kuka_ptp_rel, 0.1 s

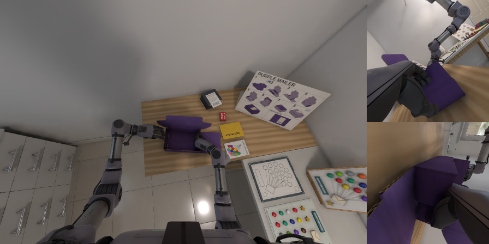R joints -16 -8 101 51 -47 -141, 437 -111 31, 85 0 -52, -1 100 -3, 0, tips 7 41 123, 21 53 126, 5 52 125, -11 51 122, -28 47 109. L joints 8 16 88 85 -96 -86, 406 158 100, -3 -52 -85, 4 85 -52, 53, tips 15 -12 125, 24 -80 125, 5 -79 125, -14 -81 122, -35 -81 111. Torso joints 569. Base. Head 0 69. Camera 217 0 856, 36 0 -93, 0 -100 0

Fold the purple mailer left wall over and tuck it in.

R: PTP_REL {A1 0.01, A2 0.09, A3 0.02, A4 0.03, A5 0.00, A6 0.05}
L: PTP_REL {A1 0.35, A2 -1.39, A3 -2.20, A4 0.75, A5 0.15, A6 -1.61}
L: GRIP(44.7)
L: SET_thumb({thumb_x 0.0, thumb_y 2.3, thumb_z 0.0})
L: SET_index({index_x -0.3, index_y 3.0, index_z 0.0})
L: SET_middle({middle_x 0.0, middle_y 2.4, middle_z 0.0})
L: SET_ring({ring_x 0.3, ring_y 3.3, ring_z 0.0})
